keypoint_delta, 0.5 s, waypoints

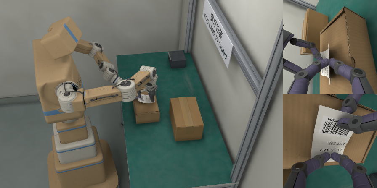R 49 1436 1468, 2 94 34, -29 -32 90, 0, tips 0 -7 145, 0 10 147. L -29 1427 1462, 79 47 -40, -53 84 -7, 0, tips 0 5 145, 0 -7 146. Base. Camera 2340, 0 69 72, 100 1 0

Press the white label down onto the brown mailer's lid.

R500505500501503493497498508t500491504i500500500 L500500500500500499500500499t500492496i500514493 B500500500
